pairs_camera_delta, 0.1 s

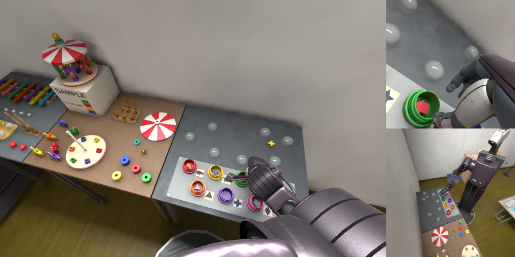R 189 155 628, 0 58 81, 34 -76 55, 19, tips 12 17 104, 13 61 106, 5 36 63, -8 34 55, -18 33 50. Base. Head -20 54. Camera 679, 0 -58 -81

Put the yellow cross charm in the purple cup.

position x=+9 y=-7 z=+7 rotation rx=+0.0 ry=-1.8 rz=-2.4 grip=-2 thumb thumb_x=+0 thumb_y=+2 thumb_z=+0 index index_x=-1 index_y=-1 index_z=-1 middle middle_x=+0 middle_y=-1 middle_z=+0 ring ring_x=+0 ring_y=+0 ring_z=+0 little little_x=+0 little_y=+0 little_z=+0 | base forward=+0 left=+0 turn_left=+0.0 | head pan=+0.1 tilt=-0.1
